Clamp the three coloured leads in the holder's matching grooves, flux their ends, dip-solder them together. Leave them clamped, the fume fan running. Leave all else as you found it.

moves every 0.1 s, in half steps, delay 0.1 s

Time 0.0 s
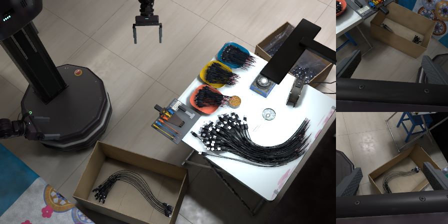C564 R348907430569566529556476421110e255854466 L449911542498566425400493496110e408801615

R497500500 L497498500
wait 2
R495500496490492497500e486492489 L497486488498494499500
R494500495478484495500e471484482 L497472472498486496500
R489502494467476494500e470484486 L496456456495478493500
R486504492458468492500 L496446443492474494500
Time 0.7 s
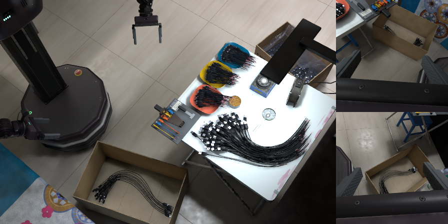C564 R348907429568568527562466429110e250851464 L449907538505565425401495489110e409796615

R486504492455464490500 L494442437492470494500
R488504493453464491500 L496444438492470494500
R489504491455464492500 L494448439492470494500
R486504492454464494500 L496450441492470494500
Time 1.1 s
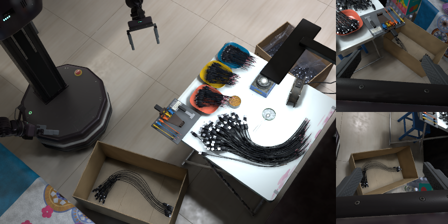C564 R345908427567571521573442464110e245848462 L449896524525560424405498467110e414788611

R486504492454462494500 L495454442493470492500
R486504492455462495500 L495456442493470492500
R487502490455462495500 L495458442492470494500
R486504492455462495500 L496460443492470494500
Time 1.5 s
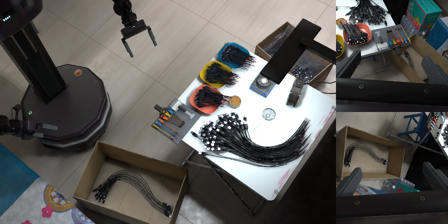C564 R343909425565575515574434508110e240844461 L448886511545555430416500446110e407800617

R486504492457460496500 L496460443493472492500
R489504491457460496500 L495460442493472492500
R489504491456460498500 L495460442492470494500
R487504490456460498500 L494460447492470494500
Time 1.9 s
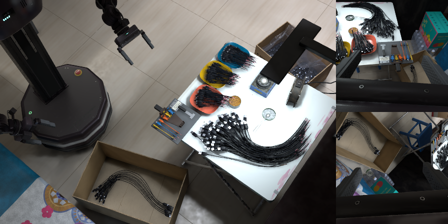C564 R340910423564577509563442551110e236840458 L448877498563548439430501429110e396824613

R486504492457460499500 L494468457494476495500
R488504493459460500500 L494478469495484496500
R488502493458458502500 L497490485
R488502493458458502500
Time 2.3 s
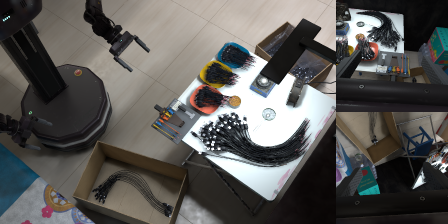C564 R338911421562578503541463583110e232835455 L447871489573544448442500419110e390838603

R488502493458458502500
R489502494458458502500 L499498504
R488502493459458503500
R488504493458458505500e491486493
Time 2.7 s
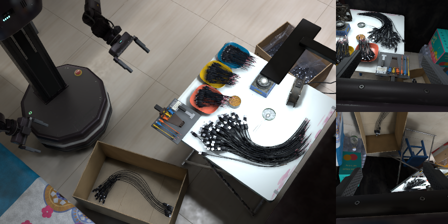C564 R335912419561579498511494599110e229830451 L447871489573544448442500419110e390837603

R489504491458458505500e494488495
R488502493459458506500e492482488
R488502493459458506500
R488502493459458506500
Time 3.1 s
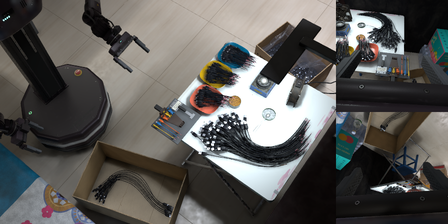C564 R333913417560580492479525594110e227826449 L447871489573544448442500419110e390837603

R488502493461456507500
R488502493460456509500
R489502491460458509500
R488504493460458509500
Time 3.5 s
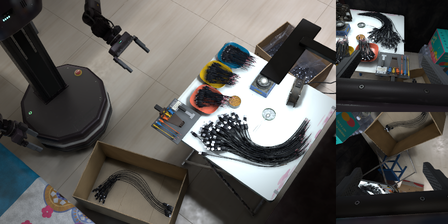C564 R330914415559580487449549570110e226821444 L447871489573544448442500419110e390837603

R488502493460456512500
R488502493460458512500
R489502491461458510500
R488504493462456513500
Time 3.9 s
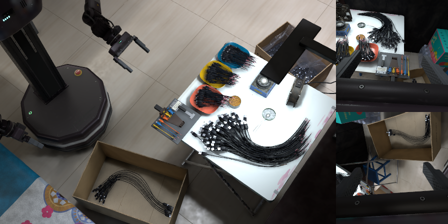C564 R328915413557580482427560533110e226817440 L447871489573544448442500419110e390837603

R488502493460456515500
R488502493462458513500
R488502493463458514500
R488502493462458516500
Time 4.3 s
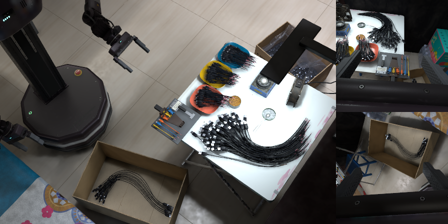C564 R325916411556579477418555489110e226814437 L447871489573544448442500419110e390837603

R488502493462458516500
R488502493462458516500
R488502493461458517500
R486502492462458519500
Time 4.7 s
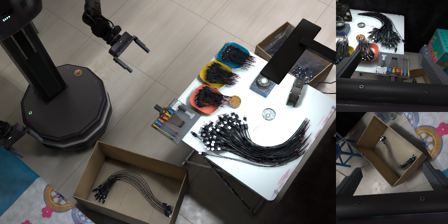C564 R323916409555579471424533444110e227812435 L447871489573544448442500419110e390837603

R489502491464458520500
R488504493464458520500
R489502494470466515500
R492500497478476511500
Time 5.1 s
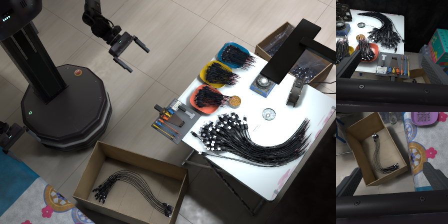C564 R320917407553578468440508420110e228810434 L447871489573544448442500419110e390837603

R497500500489488507500
hold
hold
R499498502
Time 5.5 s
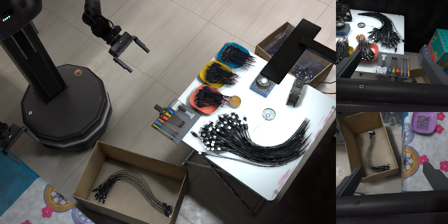C564 R320917407553578466446500416110e228810433 L447871489573544448442500419110e390837603

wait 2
R500498503
R499496504 L499498504
hold
R499498502
hold
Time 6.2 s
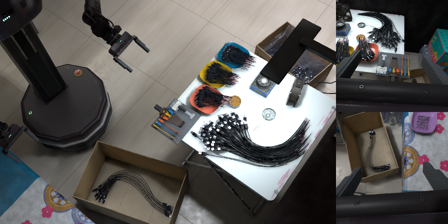C564 R320917407553578466446500416110e228810433 L447871489573544448442500419110e390837604

hold
B501501500
B503506500
B505512499
B508519498
B511525498
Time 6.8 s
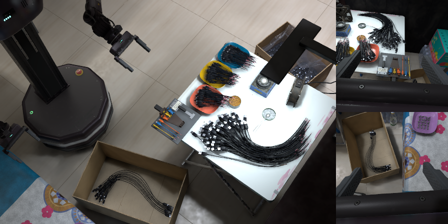C564 R323917408553578466446500416110e232810436 L450871490573544448442500419110e396837605

B514530498
B516535497
B518541497
B520546496
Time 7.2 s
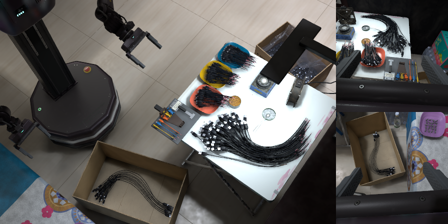C564 R336917414553578466445500416110e247810442 L464871495573544447441500419110e412837611

B522550496
B524554496
B526557496
B527559495
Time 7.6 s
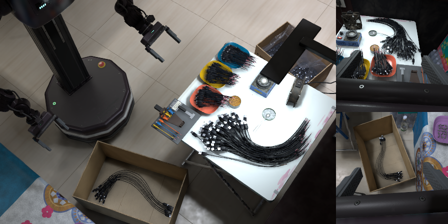C564 R358917423552578465444500417110e270810453 L487871502572544446440500420110e437837619

B528562495
B528564495
B529564495
B529564495
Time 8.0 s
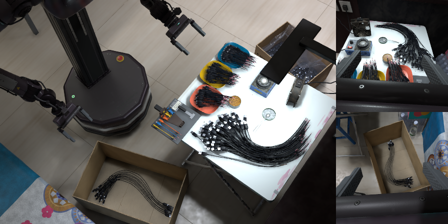C564 R385917433552578464443500418110e297810464 L515871511571544445439500421110e467837628

B529565495
B529564495
B528562495
B527561495
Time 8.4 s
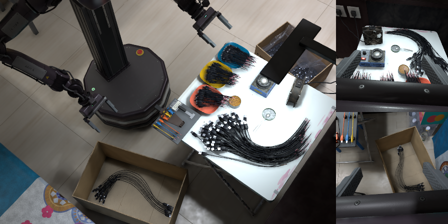C564 R412917443551578464442500419110e325810476 L544871519570544444438500422110e497837637

L497498500 B526558495
B525555495
B523551496
B521547497
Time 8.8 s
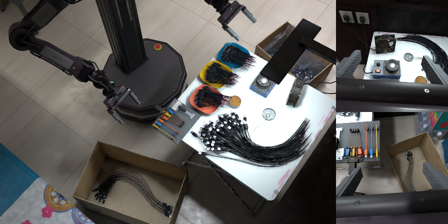C564 R437917452551578463441500420110e349810486 L570871526569544443437500423110e524837644

B519542497
B516537497
B514532497
B512526498
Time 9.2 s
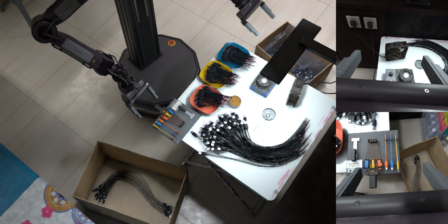C564 R455917458550578462440500420110e366810492 L588871530569544442436500423110e542837649

B509520498
B506514499
B503508499
hold
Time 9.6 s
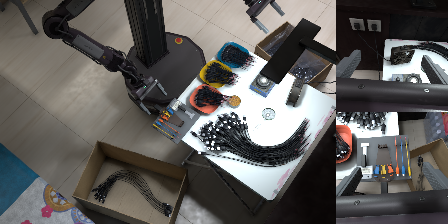C564 R463917461550578462439500420110e373810495 L596871532569544442435500424110e549837651

hold
hold
hold
hold
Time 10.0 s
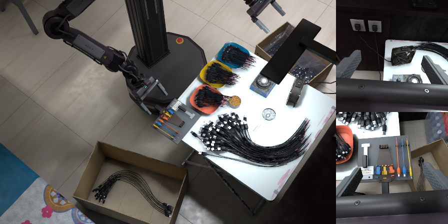C564 R462917461550578462439500420110e373810495 L596871532569544442435500424110e549837651

hold
hold
hold
L506508489502500501460
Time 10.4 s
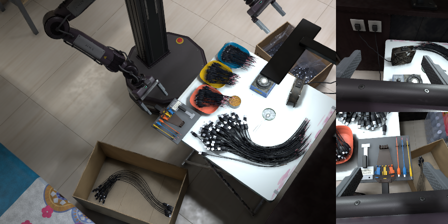C564 R462917461550578462439500420110e373810495 L596871532569544442435500424110e549837651

L514518473503500505460
L522528456508500509460
L528536446508498512500
L530542437510498513460
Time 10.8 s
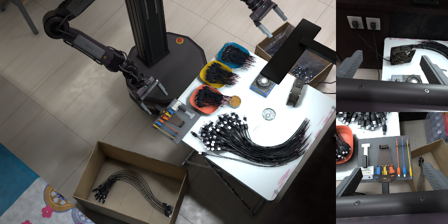C564 R462917461550578462439500420110e373810495 L601877523566551445436500423083e550843641

L531544432512500514460
L533544432512500514460e495532409
L533544432510498513460e495526404
L533546432510498513460e499516402
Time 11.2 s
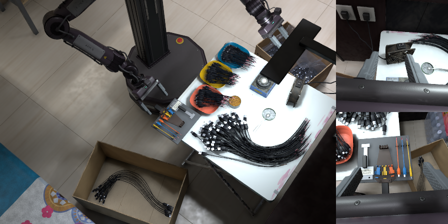C564 R462917461550578462439500420110e373810495 L608886509562561450437500423034e550850621

L533544432510500513500e502506397
L533544432512500514500e505496394
L535546433510498513500e509486392
L534548441508498512500e508476397
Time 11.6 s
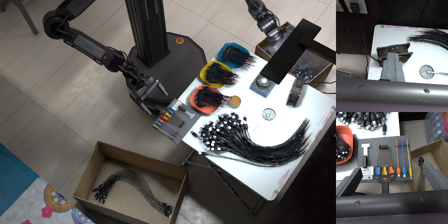C564 R462917461550578462439500420110e373810495 L616897494555571456437500422000e551849599

L531550448507500511500e507468404
L528548461505500507500
L523546475
L518536486
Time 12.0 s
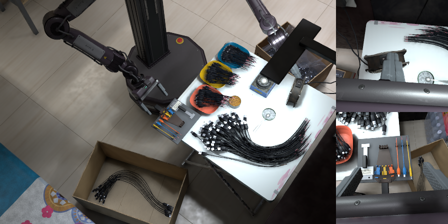C564 R462917461550578462439500420110e373810495 L622908482551576460438500422000e553842581

L511524496500498500500
L504510501
hold
L500498503
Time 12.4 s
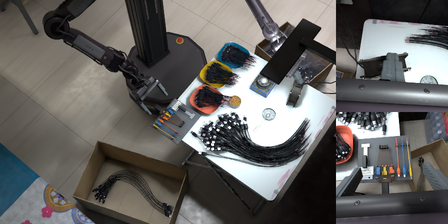C564 R462917461550578462439500420110e373810495 L624913481551576460438500421000e553840577

hold
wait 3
L500496503
L501496506
hold
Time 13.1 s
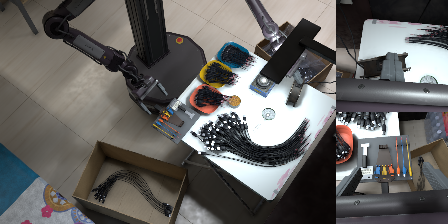C564 R462917461550578462439500420110e373810495 L624913481551576460438500421000e553840577

hold
hold
L500510503
L500522503499502502500
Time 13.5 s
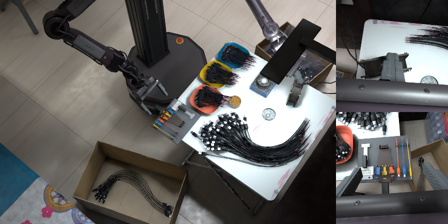C564 R462917461550578462439500420110e373810495 L625914481551576460438500421000e553839576

L498522503
L499516504
L499514504
L498516506502500501500
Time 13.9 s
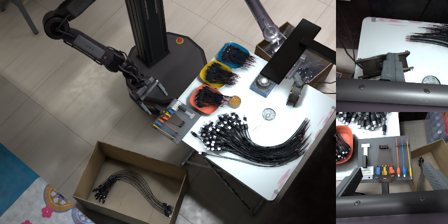C564 R462917461550578462439500420110e373810495 L624918481550576459438499422000e553838573

L501514506
hold
hold
hold
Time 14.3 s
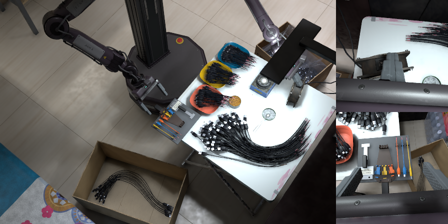C564 R462917461550578462439500420110e373810495 L625918481550576460438500422000e553837572

hold
hold
hold
hold
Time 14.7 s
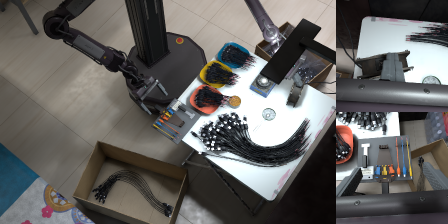C564 R462917461550578462439500420110e373810495 L625918481550576460438500422000e553837572

hold
hold
R508512493502500501460 L499492507
R512526484502500504460 L498474512502500501540
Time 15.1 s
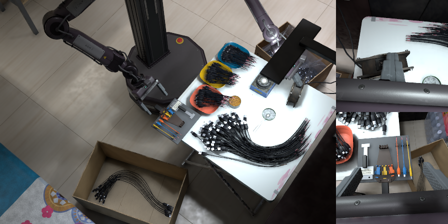C564 R463918460550578462439500420110e373811495 L624917481550577460438500422000e553838573

R517538475503502505460 L499452527500506500540
R521550471505502507500 L493442548497514500540e506544592
R525560469505500507460 L490448571496522499540e502540607
R525566469505500507460 L490458584497526498540e501528608
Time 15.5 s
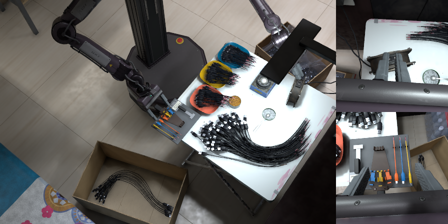C564 R468930453546581465439500421070e379824498 L623907490546576454431499428025e554846593

R520562475505502507460 L489464588498528499540e500518602
R512556484503502505460 L489464588498528499540e499510594
R503540492500500503462 L489464588497528500540
R500524500 L486464588497528500540
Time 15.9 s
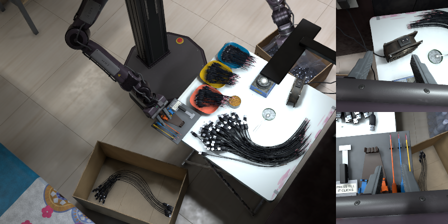C564 R471943449543584466438500421011e388835499 L620898511535575444416499446089e554849615

R499512502 L486464591497530498528
L488464590497530498500
L486464588497528500500e502476571
L486466586497528500500e502474565
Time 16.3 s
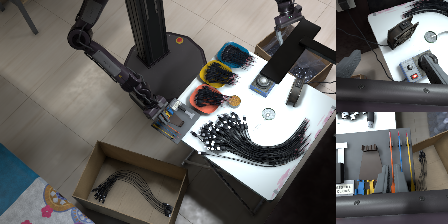C564 R471944449543584466438500421008e389836499 L617891528525573437407500463110e554844633

L486470578497526500500e504472559
L489472568498520499500e504472549
L491480549500516500500e502478532
L494486531500510500500
